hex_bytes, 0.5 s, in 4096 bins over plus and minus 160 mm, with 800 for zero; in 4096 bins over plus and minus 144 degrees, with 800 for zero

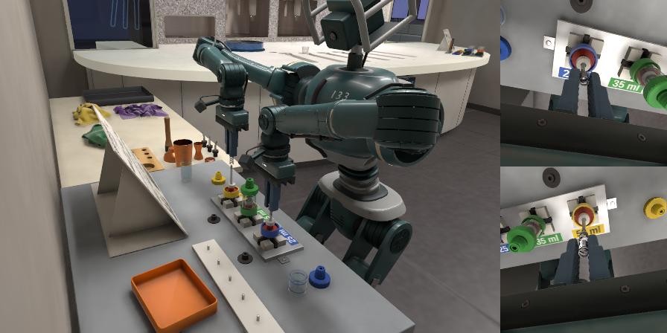R -42 370 940, 0 100 0, -49 0 87, 12. L 63 428 748, 0 100 0, -47 0 88, 12. Base. Camera 548, 1 41 91, 100 -3 0

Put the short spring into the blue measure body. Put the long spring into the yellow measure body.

8087FA99E800800800ED68077F18CC800800800ED6800800800
